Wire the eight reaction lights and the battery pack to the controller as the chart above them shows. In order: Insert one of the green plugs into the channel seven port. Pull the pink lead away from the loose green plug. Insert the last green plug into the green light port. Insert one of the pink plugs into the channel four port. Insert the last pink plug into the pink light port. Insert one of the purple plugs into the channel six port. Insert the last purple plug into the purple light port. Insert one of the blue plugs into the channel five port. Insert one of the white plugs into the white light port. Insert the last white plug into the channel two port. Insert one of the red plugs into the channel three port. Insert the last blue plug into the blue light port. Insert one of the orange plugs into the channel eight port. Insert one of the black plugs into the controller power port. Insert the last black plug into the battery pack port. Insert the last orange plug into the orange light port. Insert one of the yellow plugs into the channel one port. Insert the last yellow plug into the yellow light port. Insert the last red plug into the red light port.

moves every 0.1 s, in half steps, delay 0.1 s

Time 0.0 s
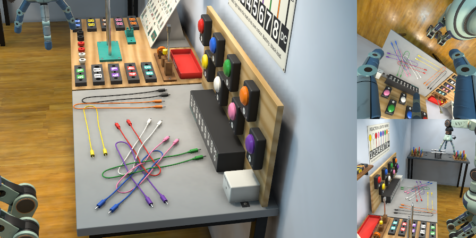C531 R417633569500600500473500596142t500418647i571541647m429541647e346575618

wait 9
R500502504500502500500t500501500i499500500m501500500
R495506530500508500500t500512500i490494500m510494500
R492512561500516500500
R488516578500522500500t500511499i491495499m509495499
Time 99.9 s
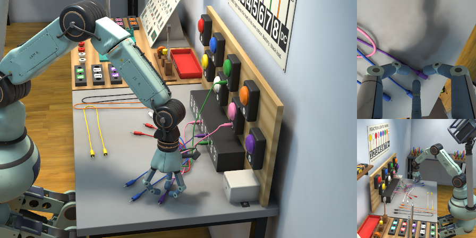C531 R498749549498599488482487403030t500477633i520512633m480511632e439631587

R500512500
hold
Rt500499501
hold
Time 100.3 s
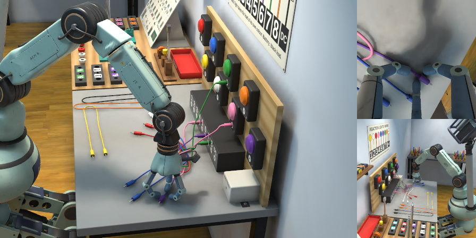C531 R498750549498599488482488402029t500478632i520512633m480511632e440632587

Ri492495502m508496502
hold
Ri492495502m508496502
Ri490495499m509494499
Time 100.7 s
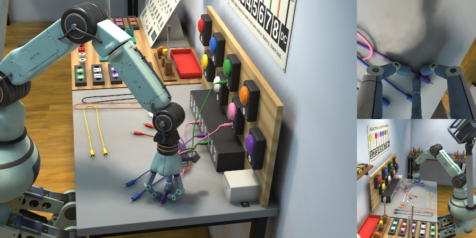C531 R498750549498599488482488402019t500478631i513507635m487508635e440632587

Ri490494497m509494499
Ri489494496m509494498
Ri489494495m511496497
Ri487495493m512497495
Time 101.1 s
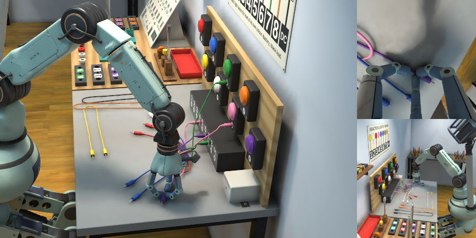C531 R498750549498599488482488402010t500478632i508503635m492502636e440632587

hold
Rt500499501i488497492
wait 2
R500498500
R502490499
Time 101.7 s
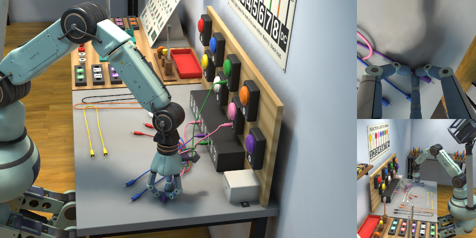C531 R498750549498599488482488402009t500478632i508502636m492502636e440632587

R504472494
R508454488500496500500
R518438476500472500500
R531428464501448502500
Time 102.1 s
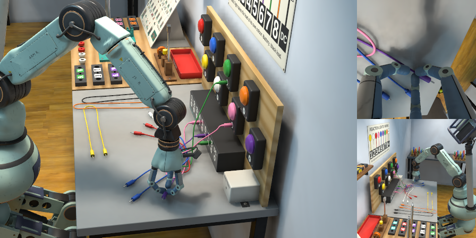C531 R499742547499599488486488402010t500477633i508501636m492501636e437629587

R547428460501436502500
R560430461500432500500
R574438469498432501500
R580448475498434501500
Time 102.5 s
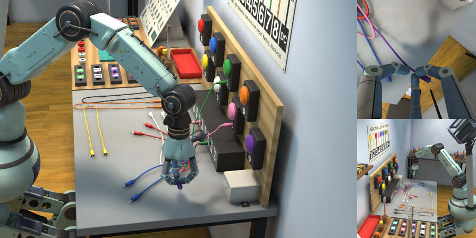C531 R511727539504599489532488406010t500477633i508501636m492501636e439632583

R583454481500434500500
R578458485500440500500
R564466488499464498500
R551474493499484498500
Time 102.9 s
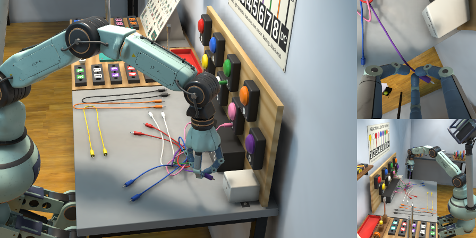C531 R528717535508599491570488430010t500477633i508501636m492501636e446645578

R527490509499482498500
R509504524499466496500
R505510539498450494500
R506512547497440497500
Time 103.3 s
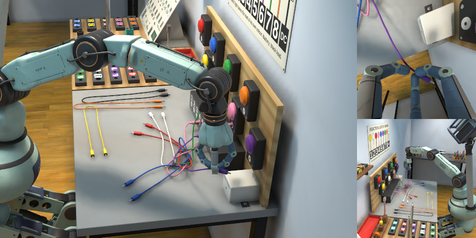C531 R533715538512599493583486446010t500477633i508501636m492501636e447645579

R511514549499436496500
R516514547499434496500
R523512543499434496500
R530510538500438496500
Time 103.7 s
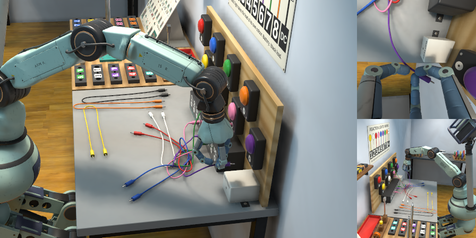C531 R536718549517599498598483491010t500477633i508501636m492501636e447643583

R534508527500454496500
R533504517501476497500
R523502510502490499500
R515500505
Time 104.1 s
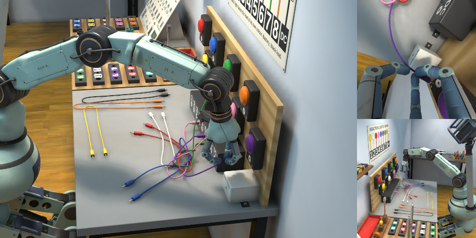C531 R543720554519598504596481519010t500477633i508501636m492501636e451650582

R507500502
hold
hold
hold
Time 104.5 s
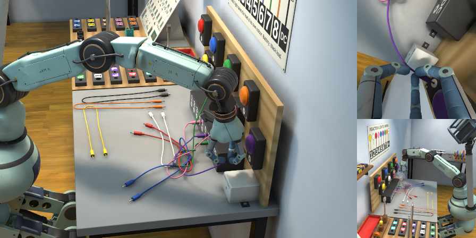C531 R544720555519598504596481519010t500477633i508501636m492501636e452651582

R507504497
R513510495
R515514494
R513510495
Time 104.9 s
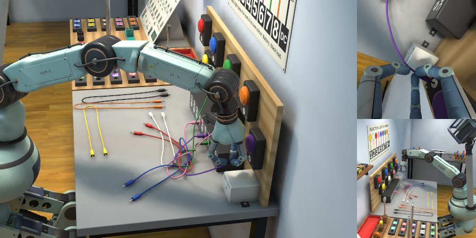C531 R547721554519598504596481519010t500477633i508501636m492501636e453655581

R507500497
R504492499
R502488499
R504486500499500498500
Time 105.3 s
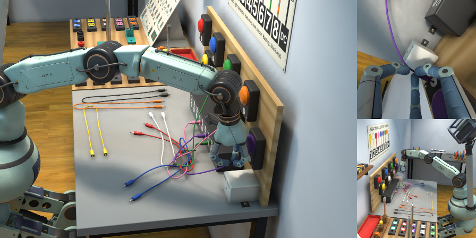C531 R548721554519598504596481519010t500477633i508500636m493500636e454658580

R507488502502500493500
R509488501501500487500
R513490501503498480500
R517494506506498472500
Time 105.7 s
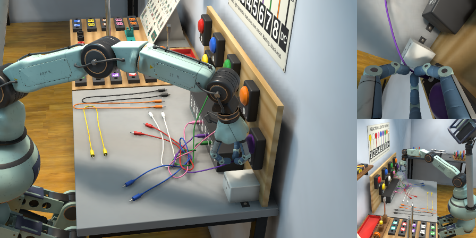C531 R549718554527596505594472520010t500476633i508498635m492499636e451652581

R520496507507500467500
R524494508507500467500
R528494506505500479500
R526496507501500491500m511505496
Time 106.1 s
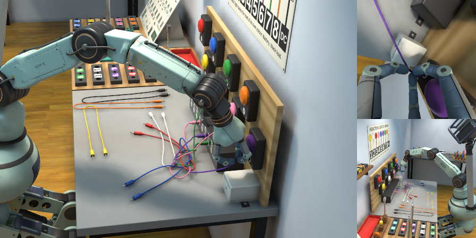C531 R552718554544589510587455518015t500474633i509493634m492494634e447644582

R524494508
Rm511508497
hold
hold
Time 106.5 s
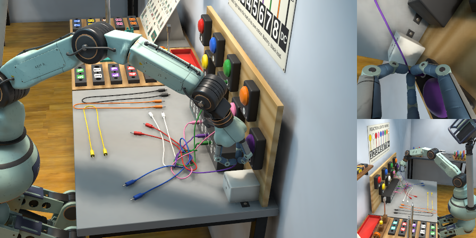C531 R553718555545589509587454518018t500473634i508490632m492491633e448644582

R503496501
R490498497
R486498497
R487498499
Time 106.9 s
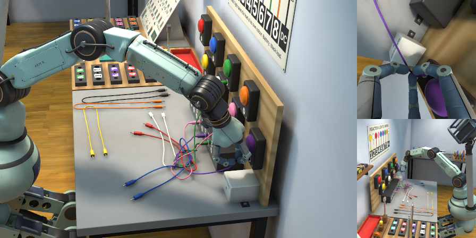C531 R551718554546588509587453518011t500476633i508497635m492497635e446641583

R491498499
hold
hold
hold
Rt500501500i514512495m486512495
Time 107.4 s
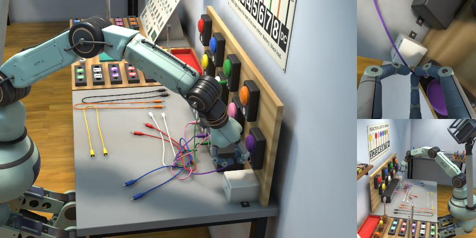C531 R550718554546588509587453518010t500477632i508500636m492500637e445640583

R497496499i516514494m484514494
R498494501i516515494m483515493
R498494501i506506500m493506499
R496484500t500499500i499500502m500500502
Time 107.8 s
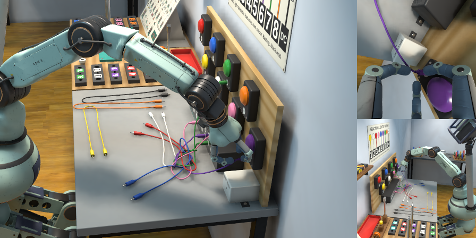C531 R550717554546588509586453518035t500478632i523514630m477514630e445639583

R488470496m503497503
R470452495
R458440493500502500500
R456442498500508500500m501499500
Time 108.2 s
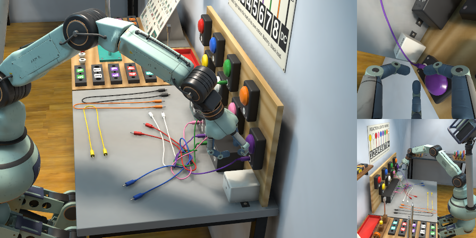C531 R544708553546588509586453518031t500477632i520512632m479512632e439632584

R459454505499518503500
R452464510500540506500
R443474514502560510500
R437488516502568510500
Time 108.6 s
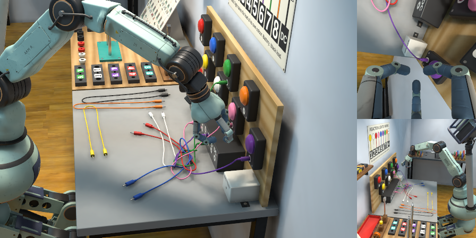C531 R533700554544590497589456492030t500477632i520512632m480511632e430621591

R436500517502570510500
R436508517504572511500
R435514515506572510500
R437520514506570509500
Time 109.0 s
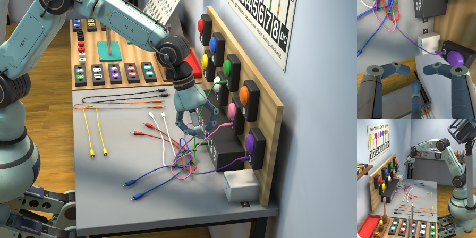C531 R519701557531593479576463446030t500477632i520512632m480511632e422615599

R437522514506570509500
R437522514507572508500
R438522511509572507500
R436524512510572505500
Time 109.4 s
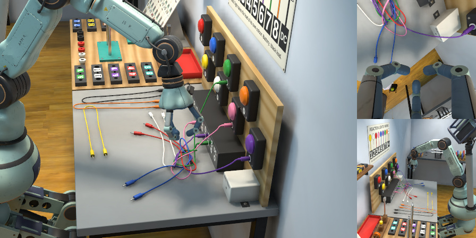C531 R504706560513595473539470413030t500477632i520512632m480511632e420613601

R438524511511570502500
R438526511511572502500
R438528511511572500500
R440532511511570500500
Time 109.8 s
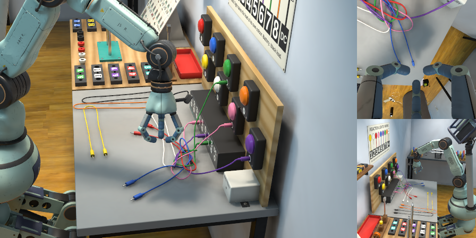C531 R490711562498597477489477403030t500477632i520512632m480511632e418612602

R443536509510570498500
R452544508509570496500
R460552507509568494500
R469554503507558495500
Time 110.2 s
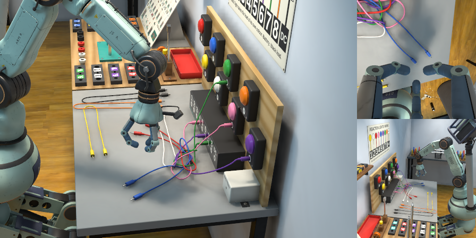C531 R479721564492599487441485421030t500477632i520512632m480511632e417611601

R477548502505542496500
R486538503504524499500
R492526501
R498514501
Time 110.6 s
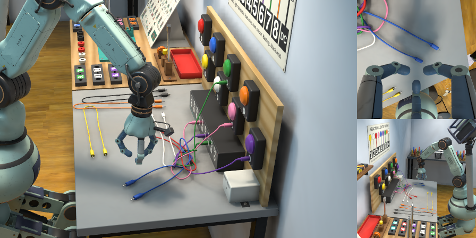C531 R475730565491599491425487435030t500477632i520512632m480511632e420613599

hold
hold
R500500500
R500504500
R500522500
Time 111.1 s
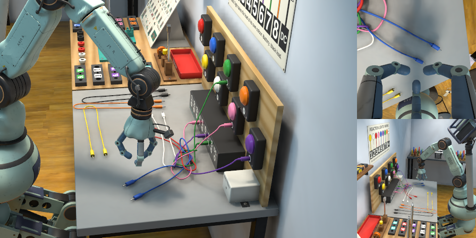C531 R475730565491599491426487434030t500477632i520512632m480511632e420613599

R499544498
R499560498502502499500
R500562500
R500556500
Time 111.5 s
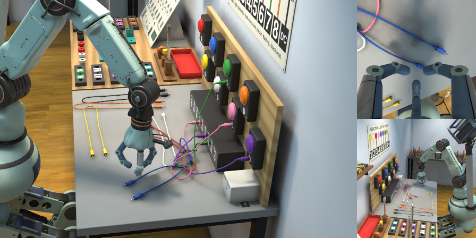C531 R475742565491599492425488435030t500477632i520512632m480511632e426618596

R500546500
R500534500
R500524500
hold
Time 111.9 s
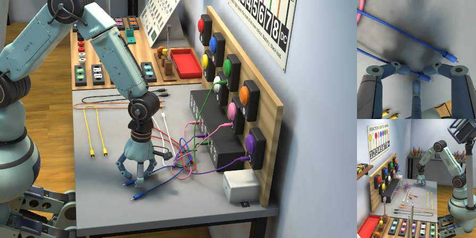C531 R475750565491599492425488435030t500478632i520512632m480511632e431621595

R498504501
R497504499t500499502
hold
Ri493495502m508496502
